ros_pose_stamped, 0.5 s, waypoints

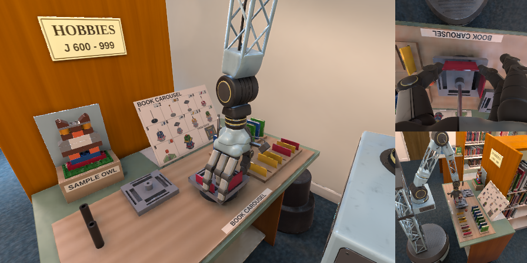R 441 16 97, -2 1 -100, 9 100 1, 78, tips 0 -53 176, 30 94 176, 0 49 178, -30 94 176. Camera 182 450 499, 62 -66 -43, -74 -67 -5
pose: {position: {x: 0.4406, y: 0.0159, z: 0.0970}, orientation: {x: -0.047, y: -0.999, z: -0.004, w: 0.009}}
gripper: {position: 0.0778}
thumb: {thumb_x: 0.0000, thumb_y: -0.0526, thumb_z: 0.1755}
index: {index_x: 0.0303, index_y: 0.0942, index_z: 0.1761}
middle: {middle_x: 0.0000, middle_y: 0.0486, middle_z: 0.1779}
ring: {ring_x: -0.0303, ring_y: 0.0942, ring_z: 0.1759}

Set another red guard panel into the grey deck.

pose: {position: {x: 0.4406, y: 0.0159, z: 0.0870}, orientation: {x: -0.047, y: -0.999, z: -0.003, w: 0.003}}
gripper: {position: 0.0636}
thumb: {thumb_x: 0.0000, thumb_y: -0.0357, thumb_z: 0.1737}
index: {index_x: 0.0303, index_y: 0.0943, index_z: 0.1761}
middle: {middle_x: 0.0000, middle_y: 0.0241, middle_z: 0.1739}
ring: {ring_x: -0.0303, ring_y: 0.0943, ring_z: 0.1758}
